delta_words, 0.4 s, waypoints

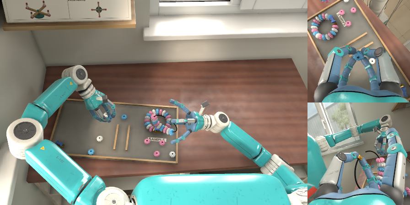R 105 881 530, -91 -35 -21, -41 83 38, 6, tips 0 -9 123, 75 0 122, 0 10 123, -75 0 122. L -140 940 579, 52 80 -30, 6 -39 -92, 20, tips 0 16 123, 17 0 122, 0 -18 122, -17 0 122. Base. Camera 1080, 3 82 57, 100 -4 0

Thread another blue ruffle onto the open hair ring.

R right 0 close 6t500506497i499500500m500491495r500500500 L right 96 up 66 near 2 tipnear 13 tipright 22 close 15t500496498i495500498m500507497r506500498 B500500500
